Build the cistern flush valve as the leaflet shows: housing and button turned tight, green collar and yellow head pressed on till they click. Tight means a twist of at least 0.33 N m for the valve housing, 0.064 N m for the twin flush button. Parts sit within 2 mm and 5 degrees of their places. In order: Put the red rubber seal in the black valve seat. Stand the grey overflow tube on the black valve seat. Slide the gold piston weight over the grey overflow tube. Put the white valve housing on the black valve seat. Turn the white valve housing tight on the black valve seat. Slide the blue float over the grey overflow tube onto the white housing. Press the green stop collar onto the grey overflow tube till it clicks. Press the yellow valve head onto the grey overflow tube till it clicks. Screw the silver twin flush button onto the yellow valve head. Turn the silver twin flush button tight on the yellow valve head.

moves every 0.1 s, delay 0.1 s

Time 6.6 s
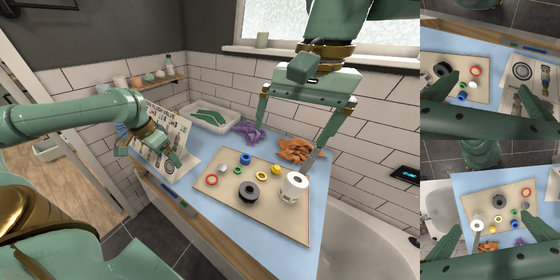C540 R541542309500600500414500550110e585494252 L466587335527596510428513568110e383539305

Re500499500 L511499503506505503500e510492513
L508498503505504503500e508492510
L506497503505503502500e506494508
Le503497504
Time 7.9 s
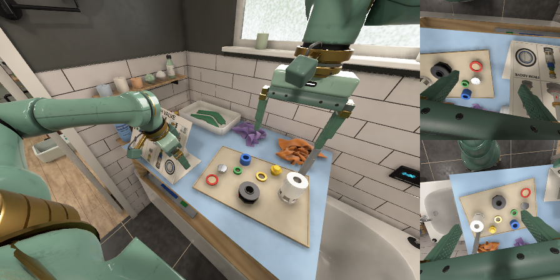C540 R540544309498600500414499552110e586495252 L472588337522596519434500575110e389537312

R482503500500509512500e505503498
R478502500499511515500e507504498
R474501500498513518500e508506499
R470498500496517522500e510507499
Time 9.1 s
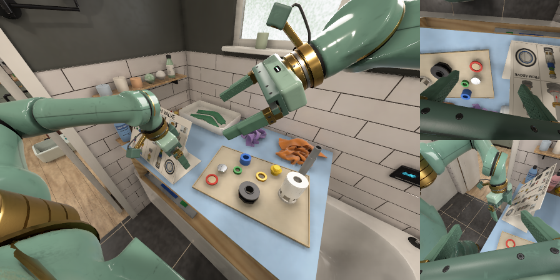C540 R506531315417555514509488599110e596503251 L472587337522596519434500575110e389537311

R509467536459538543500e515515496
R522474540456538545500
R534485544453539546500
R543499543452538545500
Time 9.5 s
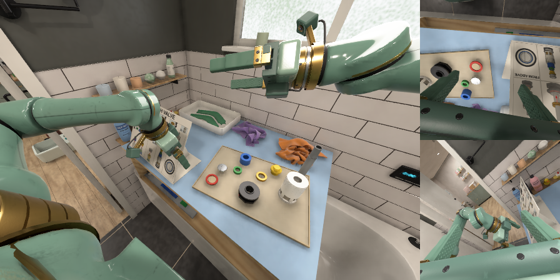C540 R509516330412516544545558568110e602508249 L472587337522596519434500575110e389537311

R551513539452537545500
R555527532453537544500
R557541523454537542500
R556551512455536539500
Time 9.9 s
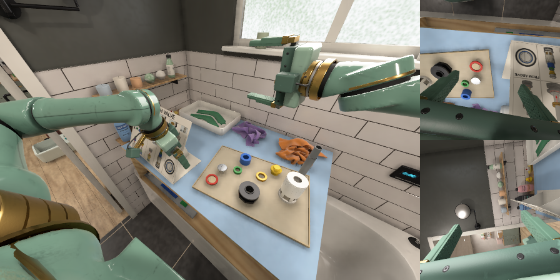C540 R529521346440509579504600492110e607514246 L472587337522596519434500575110e389537311

R552559501457536536500
R546562490460535533500
R540561480463534528500
R535559473464532524500e507508494
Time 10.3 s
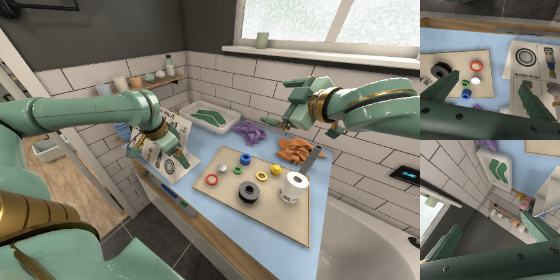C540 R551544348471537588440565453110e612519243 L472587337522596519434500575110e389537311

R529553468468530519500e506510496
R523547465471527516500e505509496
R518541463474524512500e503504496
R514533465477520509500e504505497
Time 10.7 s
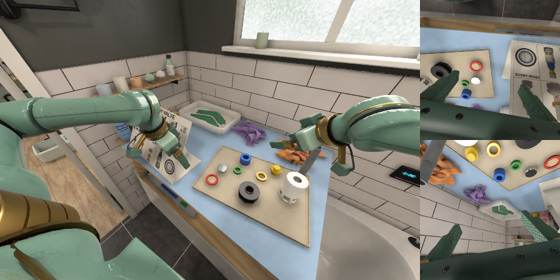C540 R563567335490569571408520467110e615524241 L472587337522596519434500575110e389537311

R511526469481517507500e503504498
R508520475485513505500e502503498
R506514481489510503500e501501499
R503509486492506502500e501501499
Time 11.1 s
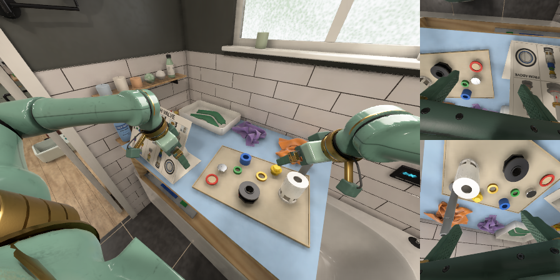C540 R568578323496585552401502488110e616525239 L472587337522596519434500575110e389537311

R501504492496503501500e500501500
hold
hold
R500500500
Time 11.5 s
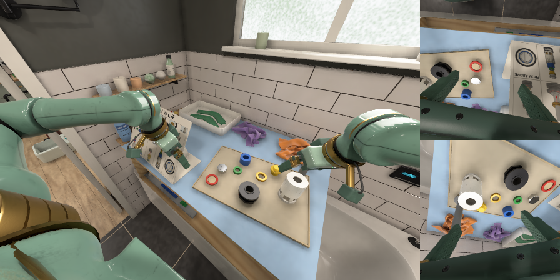C540 R569581319497589546400500494110e617526239 L472587337522596519434500575110e389537311

hold
L504503501500501500500
L512510503500501501500
Re501500500 L522518506499502502500e522492522
L531522509499502502500e531490530
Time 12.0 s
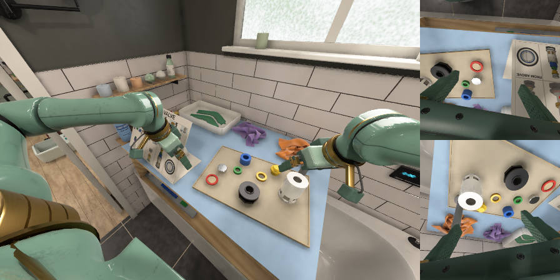C540 R569581319497589546400500494110e617526239 L474589338522596519434500575110e391536314

L537523511499503501472
L539524511499503501500
L537526510499503501500
L532532509498503501500
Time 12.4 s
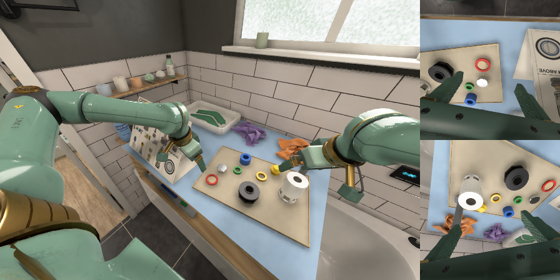C540 R569581319497589546400500494110e617526239 L488599342520597516437499578082e406533326

L527537508498503501500
L520540507499503501500
L514540505500503501500
L508535503500502501500
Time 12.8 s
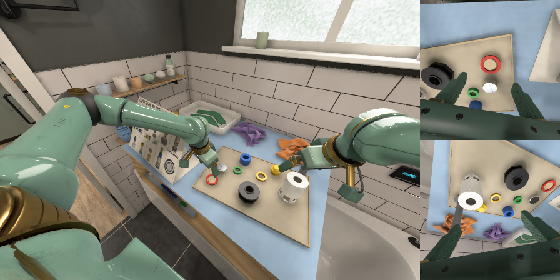C540 R569581319497589546400500494110e617526239 L500614346517598513441500580082e421539333

L504525502
L501512501
hold
hold
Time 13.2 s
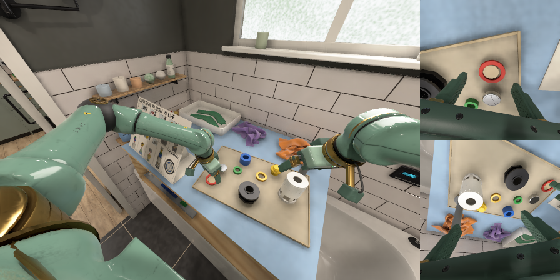C540 R569581319497589546400500494110e617526239 L502625347516598512442499582082e426544335

hold
hold
L501509502499500500500
L501518504
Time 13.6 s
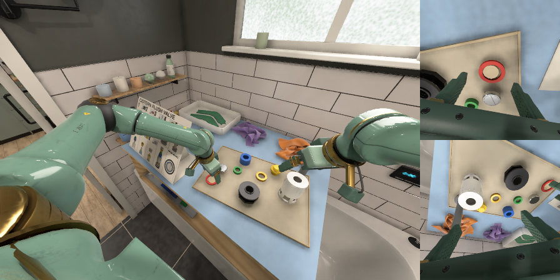C540 R569581319497589546400500494110e617526239 L503626347517598513442499582082e426544335

L501521503
L501517502
L501511501
L500506500
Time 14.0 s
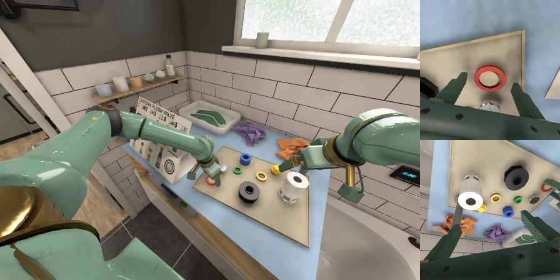C540 R569581319497589546400500494110e617526239 L503634348517598512442500582082e428548335

hold
hold
L500499499500500500460
L500499499500500500460
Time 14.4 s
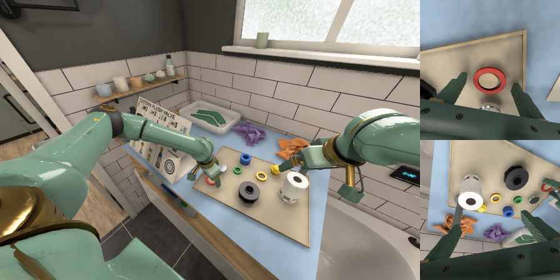C540 R569581319497589546400500494110e617526239 L503635348517598512442500582082e429549335

L500500500500500500460
L500500501500500500460
L500500500500500500490
L500500500500500500490e502496501
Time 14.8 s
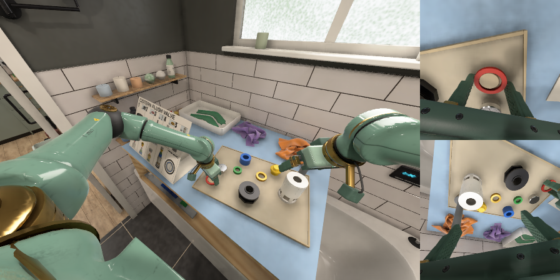C540 R569581319497589546400500494110e617526239 L503635348517598511442500582057e429549335

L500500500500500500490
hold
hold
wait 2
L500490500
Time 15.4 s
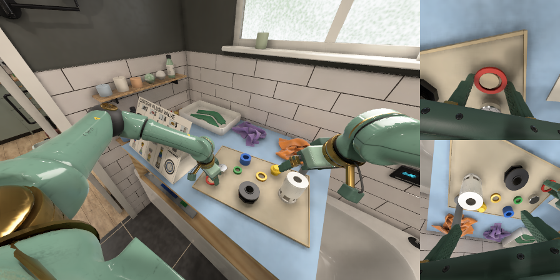C540 R569581319497589546400500494110e617526239 L503635348517598511442500582057e429548335

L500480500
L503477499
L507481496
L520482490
